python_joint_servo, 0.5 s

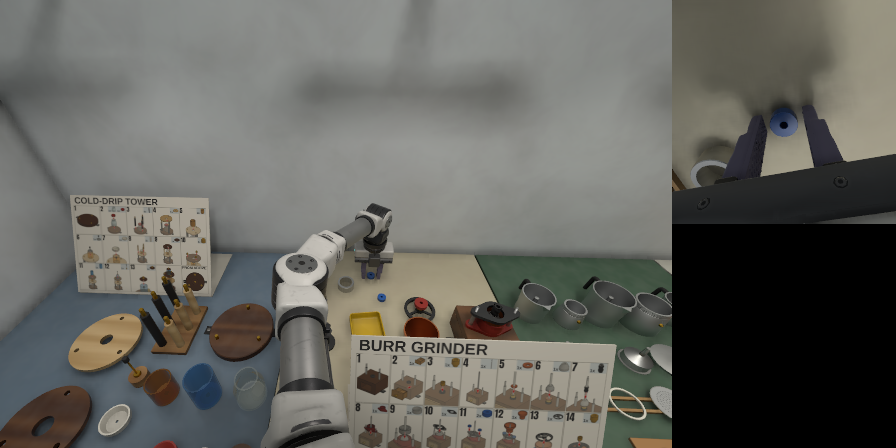R joints -20 82 100 51 90 77 -33, 906 -64 795, 1 1 -100, 3 -100 -1, 36. Torso joints 670. Base. Camera 257 6 1476, 80 5 -60, 6 -100 0
arm.servo_j([-0.347, 1.440, 1.750, 0.889, 1.572, 1.346, -0.579])
arm.gripper.move(0.036)
torso.move(0.670)
base.move(0.000, 0.000, 0.000)

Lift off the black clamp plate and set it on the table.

arm.servo_j([-0.380, 1.503, 1.728, 0.983, 1.550, 1.396, -0.286])
arm.gripper.move(0.076)
